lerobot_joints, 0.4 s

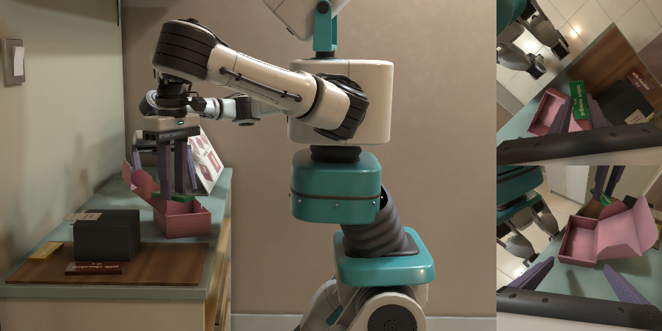R joints 72 40 -70 85 -67 87 -75, 451 -100 71, -29 55 -79, 89 46 0, 122. L joints 113 35 -104 114 -73 82 -133, 386 118 118, 0 0 -100, 48 88 0, 34. Torso joints 288. Base. Camera 104 1290 412, 10 -98 -19, -99 -10 1
{"right_j1.pos": 72.4, "right_j2.pos": 39.9, "right_j3.pos": -70.2, "right_j4.pos": 84.8, "right_j5.pos": -67.2, "right_j6.pos": 86.9, "right_j7.pos": -74.6, "right_grip.pos": 96, "left_j1.pos": 113.2, "left_j2.pos": 34.7, "left_j3.pos": -104.1, "left_j4.pos": 114.4, "left_j5.pos": -72.8, "left_j6.pos": 82.2, "left_j7.pos": -132.7, "left_grip.pos": 27, "t1.pos": 288.1, "forward.pos": 0.0, "left.pos": 0.0, "turn_left.pos": 0.0}

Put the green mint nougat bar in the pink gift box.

{"right_j1.pos": 72.5, "right_j2.pos": 39.9, "right_j3.pos": -70.2, "right_j4.pos": 84.8, "right_j5.pos": -67.2, "right_j6.pos": 86.9, "right_j7.pos": -74.6, "right_grip.pos": 96, "left_j1.pos": 110.8, "left_j2.pos": 25.2, "left_j3.pos": -102.4, "left_j4.pos": 109.1, "left_j5.pos": -73.4, "left_j6.pos": 81.1, "left_j7.pos": -144.7, "left_grip.pos": 25, "t1.pos": 287.7, "forward.pos": 0.0, "left.pos": 0.0, "turn_left.pos": 0.0}
